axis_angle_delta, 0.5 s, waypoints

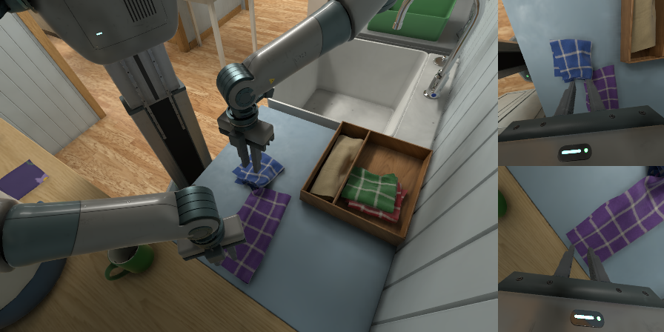R 583 -84 47, 0 0 -100, 31 95 0, 32. L 432 105 111, 1 0 -100, 92 39 1, 27. Base. Camera 802 -78 669, -54 25 -81, 55 83 -11

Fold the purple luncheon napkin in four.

right position: 1.8 0.3 -0.3; rotation: 0.00 -0.01 1.00 36.8
left position: -0.1 0.0 0.0; rotation: 0.42 0.88 -0.21 0.1
base: 0.0 0.0 0.0
